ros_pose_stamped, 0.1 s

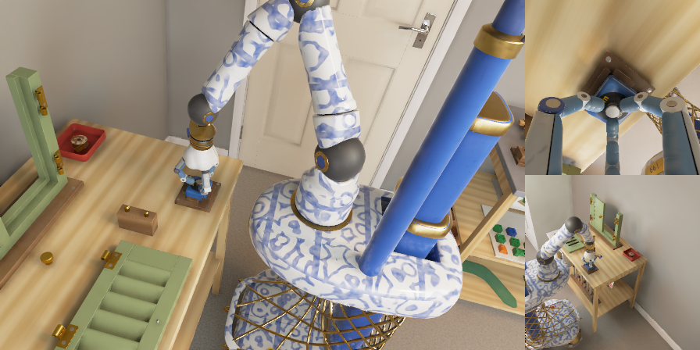R 390 -41 42, 1 -2 -100, -100 -7 -1, 26, tips 0 -21 132, 18 10 132, -18 11 133. Base. Camera 192 709 823, 3 -73 -68, -97 -17 14
pose: {position: {x: 0.3903, y: -0.0413, z: 0.0421}, orientation: {x: 0.731, y: -0.682, z: 0.010, w: 0.001}}
gripper: {position: 0.0260}
thumb: {thumb_x: 0.0000, thumb_y: -0.0214, thumb_z: 0.1324}
index: {index_x: 0.0179, index_y: 0.0100, index_z: 0.1320}
middle: {middle_x: -0.0182, middle_y: 0.0106, middle_z: 0.1326}
base: {forward: 0.0000, left: 0.0000, turn_left: 0.000}

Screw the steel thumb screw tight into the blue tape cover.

pose: {position: {x: 0.3902, y: -0.0413, z: 0.0421}, orientation: {x: 0.730, y: -0.683, z: 0.010, w: 0.001}}
gripper: {position: 0.0196}
thumb: {thumb_x: 0.0000, thumb_y: -0.0164, thumb_z: 0.1324}
index: {index_x: 0.0139, index_y: 0.0080, index_z: 0.1320}
middle: {middle_x: -0.0142, middle_y: 0.0076, middle_z: 0.1326}
base: {forward: 0.0001, left: -0.0002, turn_left: 0.000}
